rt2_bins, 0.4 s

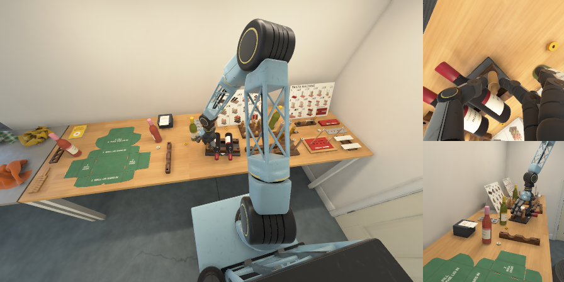R 627 68 100, 7 2 -100, 86 51 7, 22, tips 0 -24 175, 30 95 176, 0 21 177, -30 95 176. Base. Camera 14 186 921, 61 -14 -78, -23 -97 0

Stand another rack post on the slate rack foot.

0 135 102 164 129 129 114 192 128 124 128 128 148 115 128 132 128 128 147 116 128 128 128
